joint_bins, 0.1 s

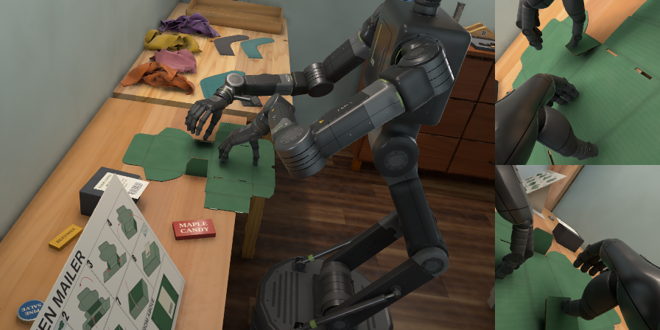R joints 29 20 -33 69 100 -46 -78, 533 -40 860, 25 54 -81, 34 73 59, 53, tips 15 13 125, 21 81 125, 4 82 125, -12 82 122, -27 84 109. L joints 52 23 -90 104 20 -76 80, 397 10 820, -7 1 -100, -99 15 7, 80, tips 15 1 125, 21 -94 125, 4 -94 125, -12 -95 122, -28 -95 107. Torso joints 374. Base. Camera 359 1249 1580, 1 -85 -53, -99 -9 13

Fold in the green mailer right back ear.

128 126 128 124 129 128 124 140 128 128 128 128 128 128 128 128 128 128 128 128 128 128 128 128 128 128 128 128 128 128 212 128 128 128 128 128 128 128 128 128 128 128 128 128 128 128 128 128 128 128
